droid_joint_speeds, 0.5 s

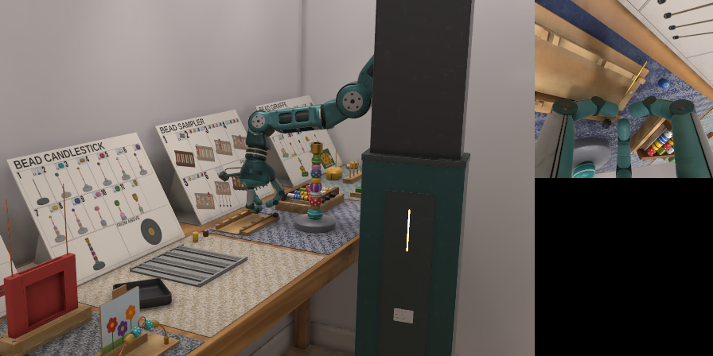R joints -96 29 52 21 -76 100, 45 446 31, 32 -4 -95, 93 -14 33, 18, tips 0 -17 137, 15 9 136, -15 8 136. Torso joints 799. Base. Camera -1734 -240 560, 91 34 -23, 36 -93 1

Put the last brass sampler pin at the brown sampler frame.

[0.00, 0.02, -0.15, 0.01, 0.12, -0.05, 0.88, 0.000, 0.000, 0.000, 0.000, 0.000, 0.000, 0.000, 0.000, 0.000, 0.000, 0.000, 0.000, 0.000]
